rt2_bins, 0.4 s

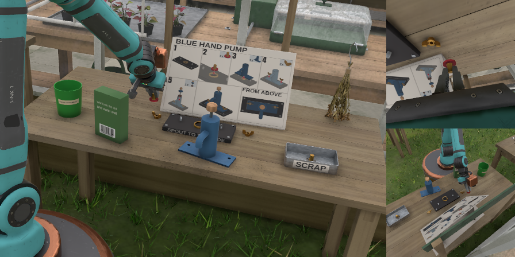R 635 -272 710, 60 -11 -79, 19 98 1, 11. Camera -863 -533 1437, 87 7 -49, 12 -99 8

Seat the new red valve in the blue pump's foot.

0 94 63 132 127 127 98 254
